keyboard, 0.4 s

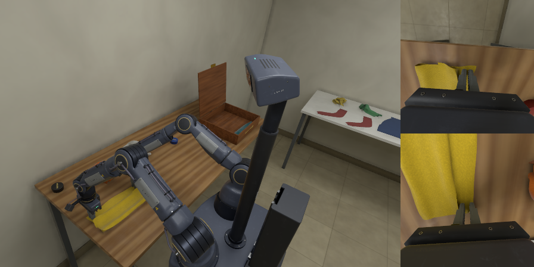R -252 992 940, 0 100 -1, -81 0 58, 11. L -403 992 730, -1 100 1, -81 -1 58, 4. Base. Camera 1006, 6 55 83, 99 -11 0

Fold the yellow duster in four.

R> x4
